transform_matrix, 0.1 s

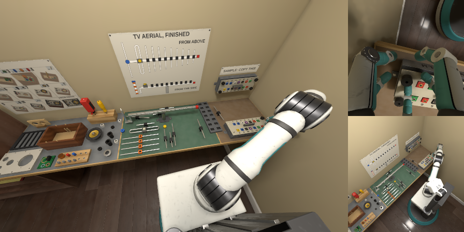R 310 -614 68, 0 0 -100, 69 73 0, 68, tips 0 -40 147, 38 -12 146, 24 33 147, -23 40 148, -38 -12 147. Base. Camera 17 166 758, 63 -14 -77, -23 -97 0
matrix: -0.727 0.687 0.000 0.310 0.686 0.727 0.002 -0.614 0.002 0.001 -1.000 0.068; gripper: 0.068; thumb: 0.000 -0.040 0.147; index: 0.038 -0.012 0.146; middle: 0.024 0.033 0.147; ring: -0.023 0.040 0.148; little: -0.038 -0.012 0.147
base: 0.000 0.000 0.000

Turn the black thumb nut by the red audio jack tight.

matrix: -0.727 0.687 -0.001 0.305 0.687 0.727 0.000 -0.625 0.000 0.000 -1.000 0.068; gripper: 0.067; thumb: 0.000 -0.041 0.147; index: 0.038 -0.012 0.147; middle: 0.023 0.033 0.147; ring: -0.025 0.036 0.147; little: -0.038 -0.013 0.147
